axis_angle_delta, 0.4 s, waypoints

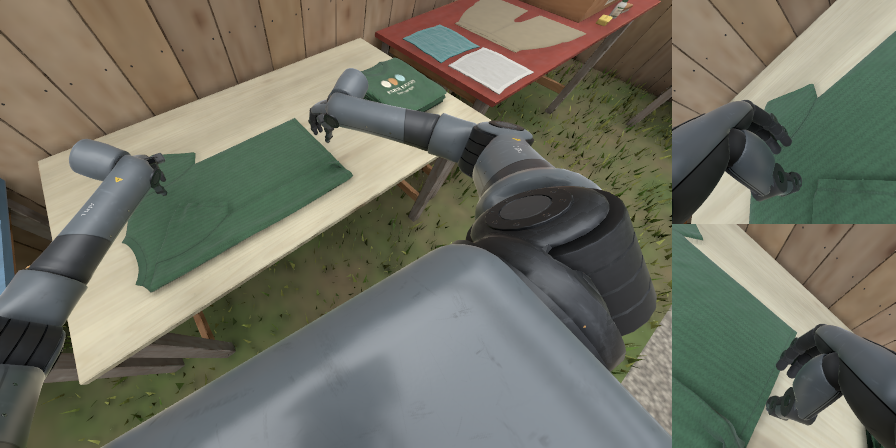R 686 -313 903, 1 0 -100, 99 16 0, 36, tips 17 21 124, 26 73 125, 6 73 124, -15 73 121. L 740 191 895, -1 0 -100, -100 -3 1, 36, tips 17 -20 124, 26 -73 125, 6 -73 125, -15 -73 121. Base. Camera 107 -32 1450, 42 -24 -87, -50 -87 0

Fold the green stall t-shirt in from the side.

right position: 0.0 0.0 0.0; gripper: 3.6; thumb: 0.0 -0.1 0.0; index: 0.0 0.0 0.0; middle: 0.0 0.0 0.0; ring: 0.0 0.0 0.1
left position: 0.4 0.1 0.7; rotation: -0.11 -0.70 -0.70 1.0; gripper: 3.6; thumb: 0.0 0.0 0.0; index: 0.0 0.0 0.0; middle: 0.0 0.0 0.0; ring: 0.0 0.0 0.0
base: 0.0 0.0 0.0
